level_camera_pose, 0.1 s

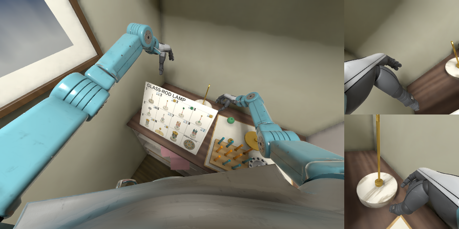R 315 609 499, -46 89 -1, -3 0 100, 38, tips 15 10 124, 15 83 125, 7 44 74. L -29 346 558, 10 99 12, -47 15 -87, 96, tips 15 12 123, 21 -106 124, 4 -106 125. Base. Camera 701, 0 82 57, 100 0 0
R579652375454589499497500600038t500500500i500500500m500500500 L493586389510599512453515413096t500500500i500500500m500500500 B500500500

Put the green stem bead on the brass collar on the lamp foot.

R591653368454589499497500600039t500499500
